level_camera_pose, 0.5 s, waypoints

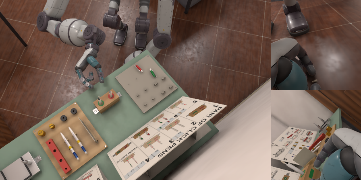R -172 986 395, 54 5 -84, -84 0 -54, 17, tips 21 32 154, 23 84 155, 9 54 93. L 15 1835 819, 37 93 -6, -15 0 -99, 10, tips 24 -36 133, 26 -80 136, 9 -54 93. Base. Camera 1838, 0 94 34, 100 0 0
R457746349554505416416500446017t500500500i500500500m500500500 L504959455537593494485500401010t500500500i500500500m500500500 B500500500

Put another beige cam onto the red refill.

R457747349554505416416500446017i499500500m500501500 L504960456537593494485500401011i499500500
